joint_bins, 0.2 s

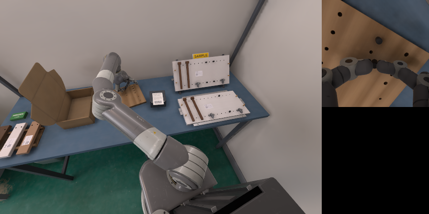R joints -40 74 -70 60 37 89 21, 791 116 47, 11 -9 -99, 46 -88 13, 5, tips 0 -16 157, 30 103 173, 0 12 159, -30 99 174. Torso joints 735. Base. Head -23 53. Camera 9 128 746, 56 -24 -80, -39 -92 0

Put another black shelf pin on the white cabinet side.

110 114 123 171 149 97 121 0 128 128 128 128 125 129 128 128 128 128 124 130 128 128 128 128 128 128
